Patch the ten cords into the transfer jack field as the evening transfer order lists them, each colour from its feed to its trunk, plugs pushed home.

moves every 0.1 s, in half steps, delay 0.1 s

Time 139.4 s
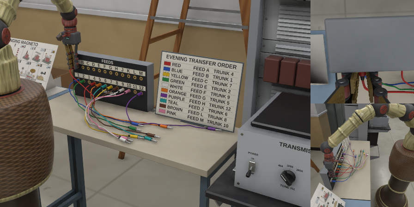C522 R393655788502600503584500446015e376531696

R498492496
R497484493
R499472487
R511462471500506500500
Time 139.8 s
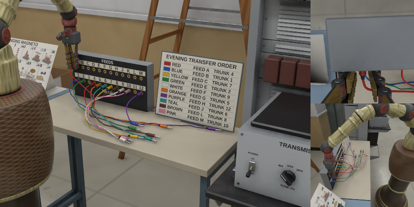C522 R393654788502600503584500446023e376530696

R529458452500514500500
R555468430500524500500
R576482414500534500500
R588498407500544500500
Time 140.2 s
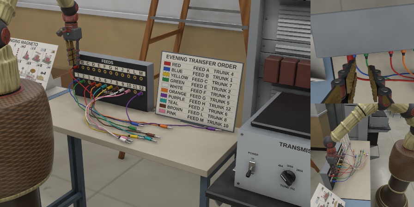C522 R398648779503600503579500439023e378520689

R589504409500548500500
R588512407498548501500
R588516407498548501500
R589518404497550499500
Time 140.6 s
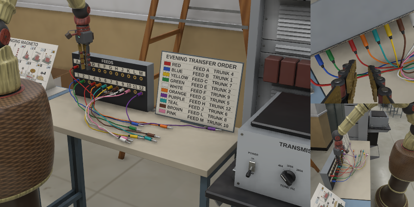C522 R416649761503600503556501417023e388513681

R589520404499550498500
R587520405499548498500
R587520405499548498500
R588520407499548498500
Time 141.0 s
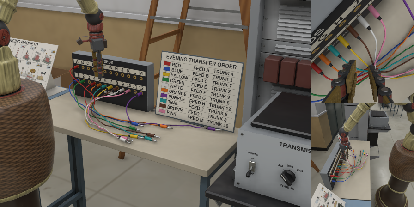C522 R434654742503600502524501403023e398510673

R590520406500550500500
R589522404498550501500
R590520406499548498500
R588522407499548498500
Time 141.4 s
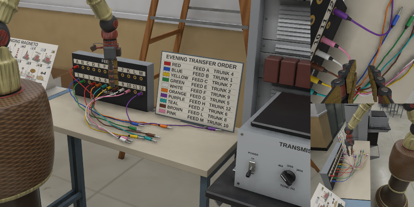C522 R452659723503600501490501401023e409510665

R588522407499548498500
R586520408497542499500
R580518414499534498500
R564514432499524498500
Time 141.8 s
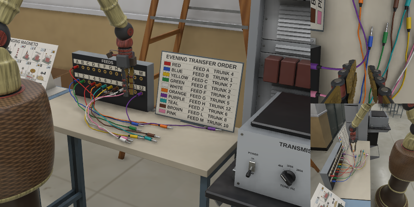C522 R469664704503600499458501409023e420513657

R543508453499512498500
R519502479499504498500
R504498494
hold
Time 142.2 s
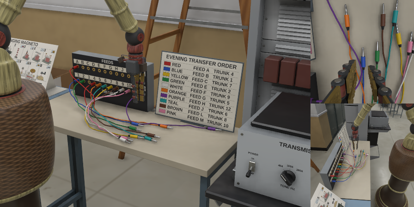C522 R479666693503600499448501415023e427514652

hold
hold
hold
hold
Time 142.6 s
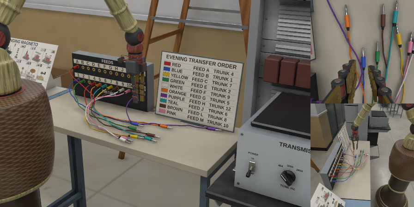C522 R479666694504600499448501415023e426515653

R497498497
hold
R497498499
hold
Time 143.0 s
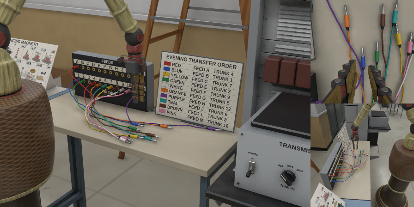C522 R479666693504600499448501415023e426515653

hold
hold
R494510496504500498500
R491526495507500497500
R483552492512500493500
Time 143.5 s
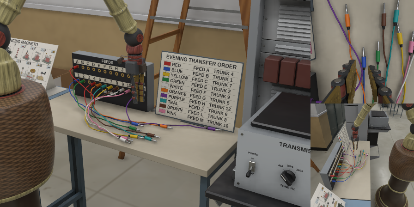C522 R478668694504600500448502415023e426515653

R482570495518502490500
R482580493518502490500
R489576496516500491500
R496566502
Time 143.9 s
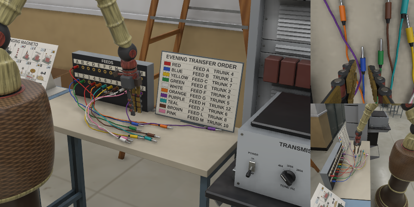C522 R476683693510599510448514416023e429521653

R502556504
R503538507
R495524504
R487510506
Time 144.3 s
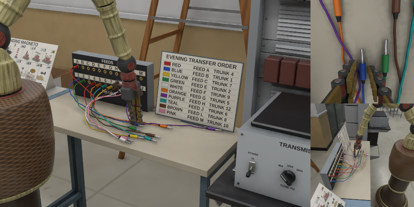C522 R476693694511599513448517416023e432531656

R483502505
R485498506
R489498505
hold
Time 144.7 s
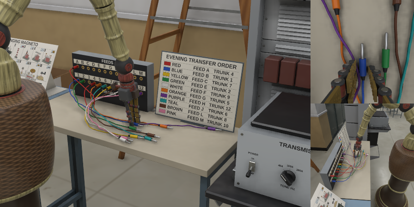C522 R473695696512598513449517416023e431532657

hold
hold
R499496498
hold
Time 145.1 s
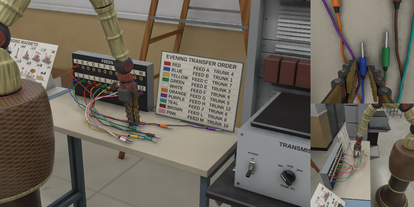C522 R473695696512598513448517416023e431532658

hold
hold
R499498498502500499477
R499500498
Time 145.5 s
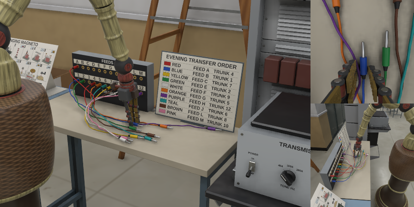C522 R473695696512598513449517416023e431532658

hold
hold
R499496498
hold
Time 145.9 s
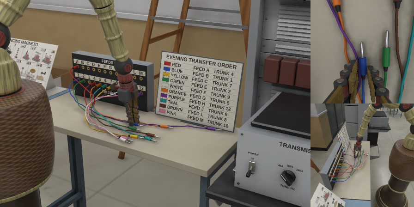C522 R473695696512598513449518416017e431532658

hold
R498494496
R497484497
R493468494
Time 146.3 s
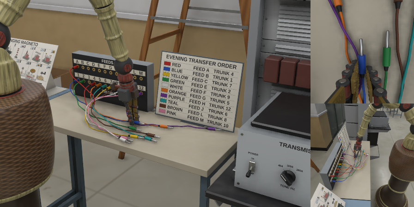C522 R473695696512598514448518416012e431532657

R489440496498498501500
R485416500498494501500
R477398512498488501500
R465392524498480501500
